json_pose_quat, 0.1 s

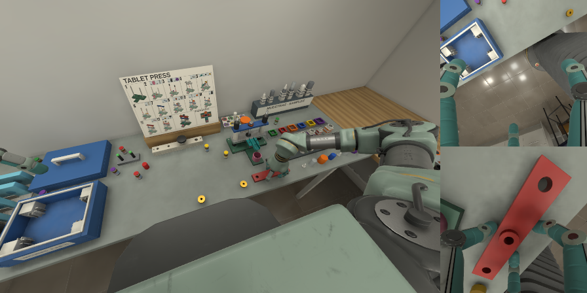R 353 -385 15, -1 0 -100, -100 0 1, 57, tips 0 -36 147, 33 19 147, -30 18 147. L 328 330 451, 0 0 -100, 0 -100 0, 142, tips 0 82 147, 71 -41 147, -71 -41 147. Base. Camera 96 -23 683, 59 -20 -78, -31 -95 0
{"right": {"position": [0.353, -0.385, 0.015], "rotation": [0.001, 0.707, -0.707, -0.003], "gripper": 0.057, "thumb": [0.000, -0.036, 0.147], "index": [0.033, 0.019, 0.147], "middle": [-0.030, 0.018, 0.147]}, "left": {"position": [0.328, 0.330, 0.451], "rotation": [0.000, -1.000, -0.001, 0.001], "gripper": 0.142, "thumb": [0.000, 0.082, 0.147], "index": [0.071, -0.041, 0.147], "middle": [-0.071, -0.041, 0.147]}, "base": [0.000, 0.000, 0.000]}

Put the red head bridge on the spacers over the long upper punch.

{"right": {"position": [0.353, -0.386, 0.014], "rotation": [0.002, 0.706, -0.708, -0.001], "gripper": 0.033, "thumb": [0.000, -0.025, 0.143], "index": [0.020, 0.011, 0.143], "middle": [-0.018, 0.010, 0.142]}, "left": {"position": [0.329, 0.329, 0.451]}}
